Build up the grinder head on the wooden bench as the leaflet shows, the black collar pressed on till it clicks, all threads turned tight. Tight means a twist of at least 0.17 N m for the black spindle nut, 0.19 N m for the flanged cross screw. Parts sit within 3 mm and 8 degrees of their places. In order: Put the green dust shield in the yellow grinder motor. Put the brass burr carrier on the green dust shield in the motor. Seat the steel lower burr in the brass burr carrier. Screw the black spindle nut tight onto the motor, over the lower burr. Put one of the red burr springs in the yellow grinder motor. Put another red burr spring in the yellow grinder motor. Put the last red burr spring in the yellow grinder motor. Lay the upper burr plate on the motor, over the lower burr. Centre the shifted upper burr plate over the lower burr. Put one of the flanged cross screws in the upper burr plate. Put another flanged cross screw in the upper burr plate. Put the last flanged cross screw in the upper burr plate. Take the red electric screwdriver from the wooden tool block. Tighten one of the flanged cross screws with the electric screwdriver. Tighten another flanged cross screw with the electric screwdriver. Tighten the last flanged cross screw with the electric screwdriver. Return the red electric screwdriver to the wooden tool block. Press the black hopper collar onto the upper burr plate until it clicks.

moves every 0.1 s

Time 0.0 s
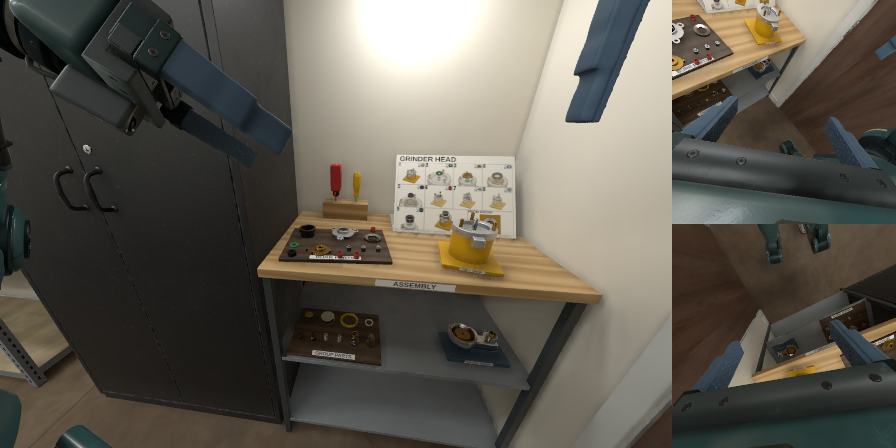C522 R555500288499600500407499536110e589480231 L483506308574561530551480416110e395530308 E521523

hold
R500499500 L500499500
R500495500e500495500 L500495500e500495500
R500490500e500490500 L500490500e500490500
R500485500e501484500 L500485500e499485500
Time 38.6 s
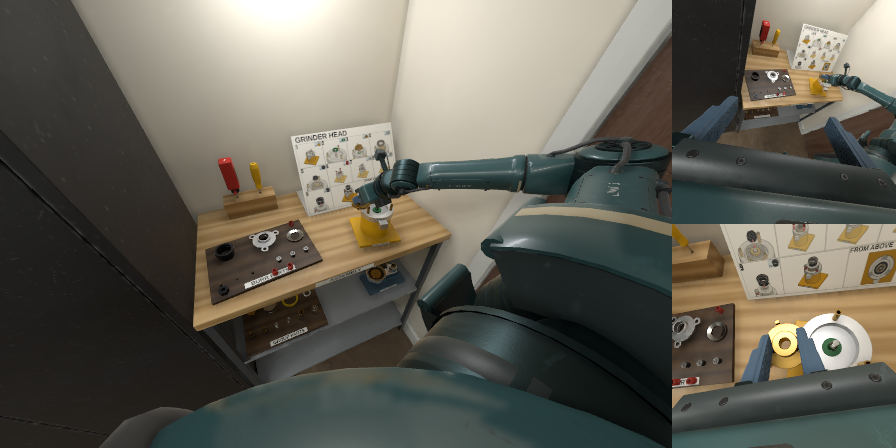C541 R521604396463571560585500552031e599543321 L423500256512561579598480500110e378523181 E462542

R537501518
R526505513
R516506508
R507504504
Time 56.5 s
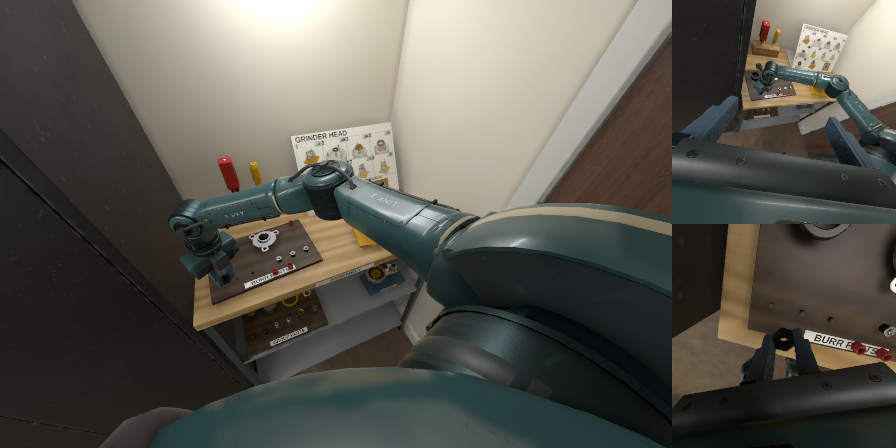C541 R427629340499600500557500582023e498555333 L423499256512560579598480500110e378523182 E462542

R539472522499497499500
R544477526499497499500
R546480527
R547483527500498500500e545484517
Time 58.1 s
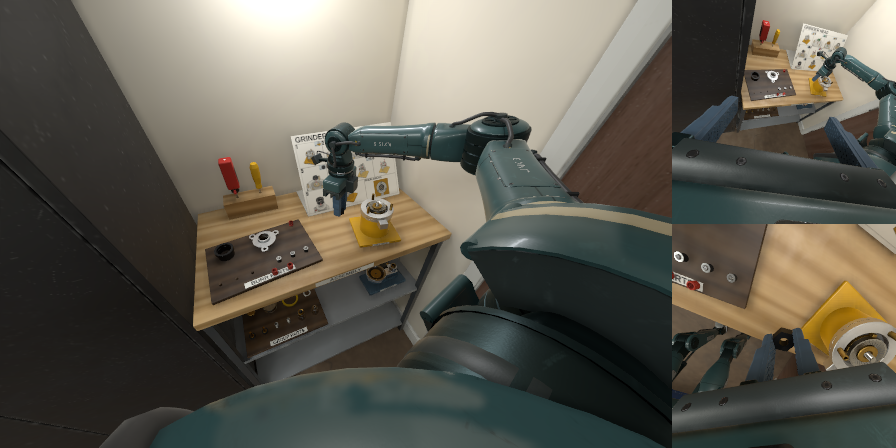C541 R505608384499600500546500589023e566541344 L423499256512560579598480500110e378523182 E462542

R548496528500497500500
R548497528500497499500
R547498527
R542501523500498500500
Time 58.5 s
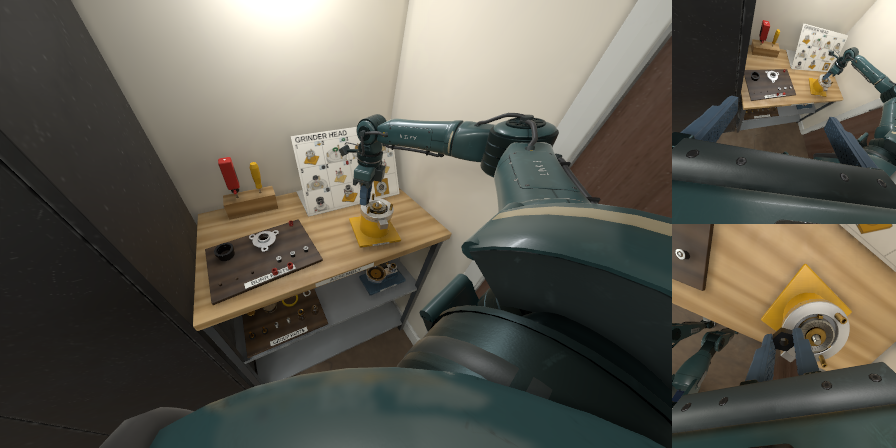C541 R525607396500600500543500590023e574540340 L423499256512561579598480500110e378523182 E462542

R535503520500497500500
R524505514
R514505509500496500500
R506504504501486500500
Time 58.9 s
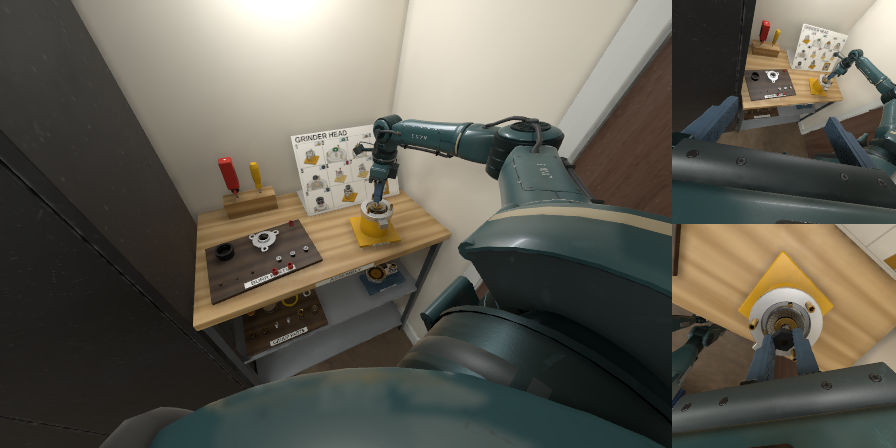C541 R534608401500600500537500593023e576541339 L423499256512561579598480500110e378523182 E462542

R502501501501475500500
R500500500500469500500
R500500500499470500500
R500500500500481500500
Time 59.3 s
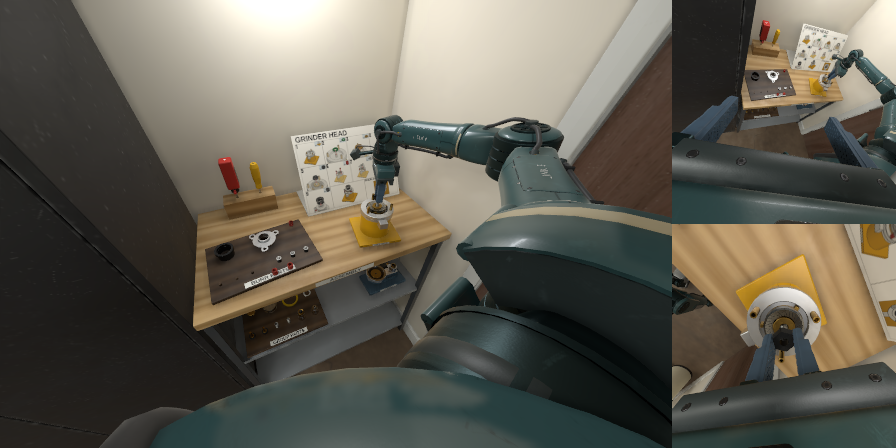C541 R535609401500600500497500600023e576542339 L423499256512561579598480500110e378523182 E462542

hold
R500500500500499500500
hold
hold
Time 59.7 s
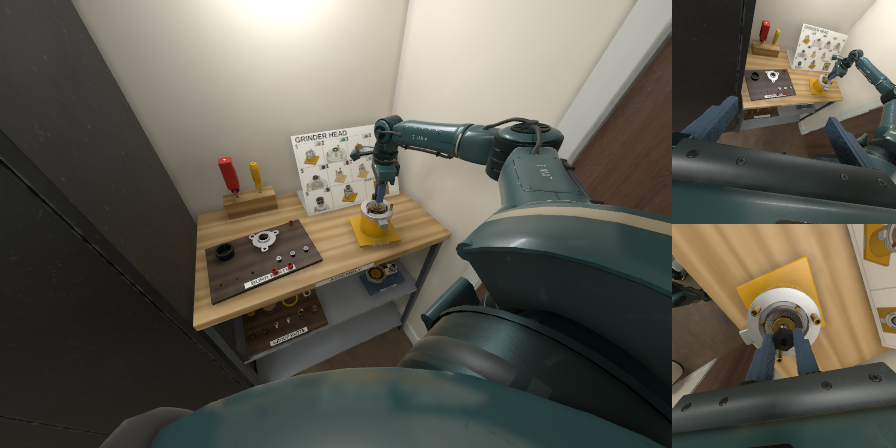C541 R535609401500600500495500600023e576542339 L423499256512561579598480500110e378523182 E462542

hold
R500502500
R499504500
R499506500
R500506500
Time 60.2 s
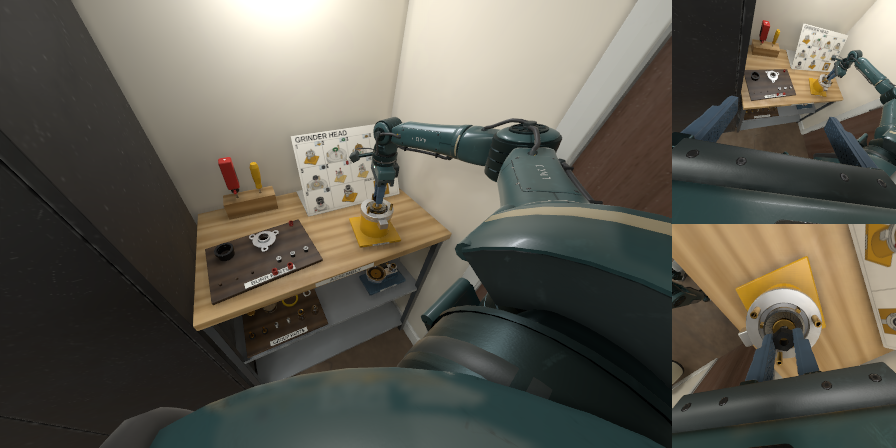C541 R534610401500600500495500600023e576542340 L423499256512561579598480500110e378523182 E462542

R501506500
R500506500
R500506500
R500506500
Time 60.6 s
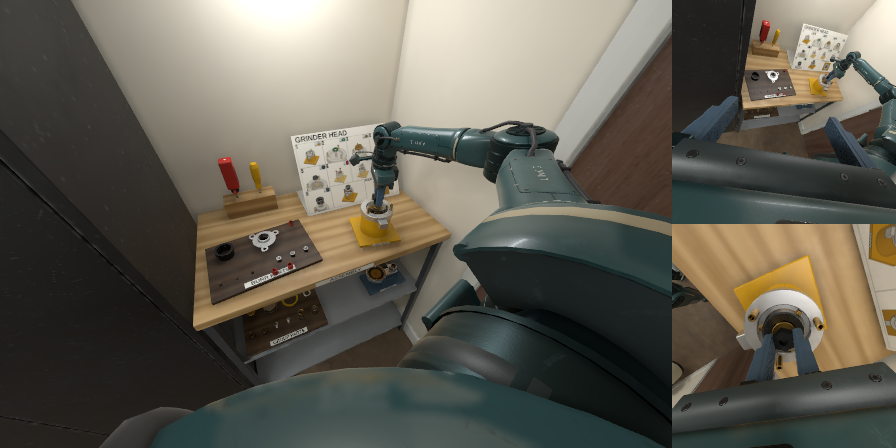C541 R535613401500600500495500600023e576543340 L423499256512561579598480500110e378523182 E462542

R500506500
R499506500
R500500500
hold
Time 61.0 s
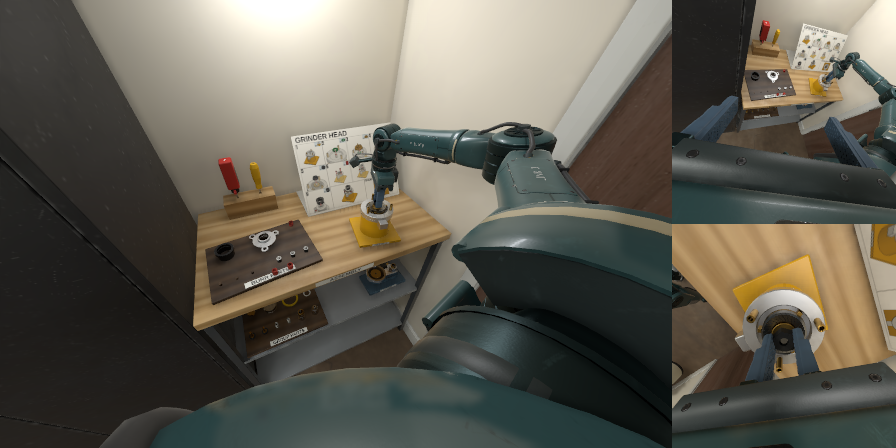C541 R535614401500600500495500600023e575544340 L423499256512560579598480500110e378523182 E462542

hold
hold
hold
hold
R499500500500521500500
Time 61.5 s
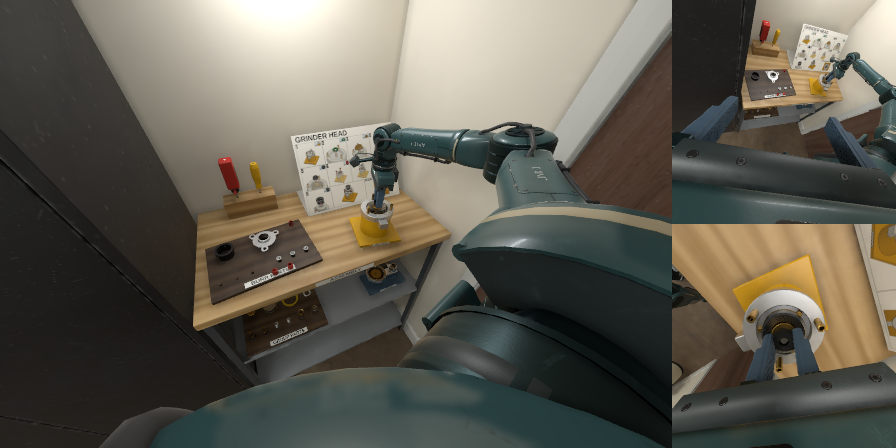C541 R535614401500600500495500600023e576544340 L423499256512561579598480500110e378523182 E462542

R499500500500542500500
R499500500500553500500
R499500500500553500500
R499500500500553500500
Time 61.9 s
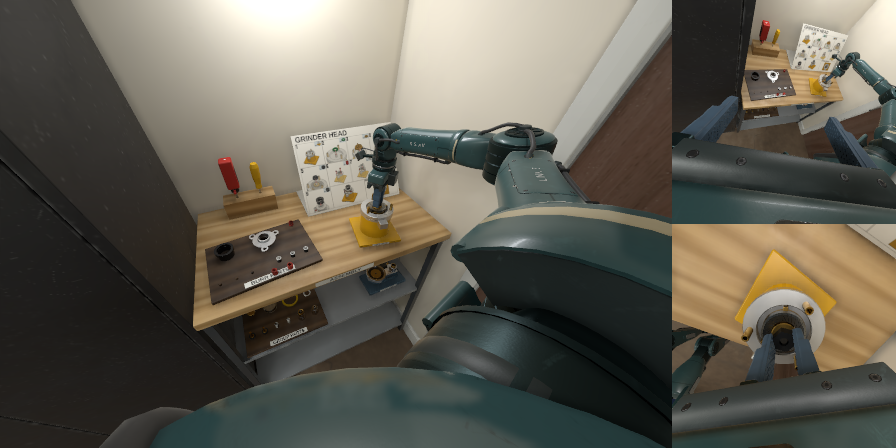C541 R535614401500600500557500582023e575544340 L423499256512561579598480500110e378523182 E462542

R499500500500553500500
R499500500501554500500
R499500500501554500500e500497501
R499500500500553500500
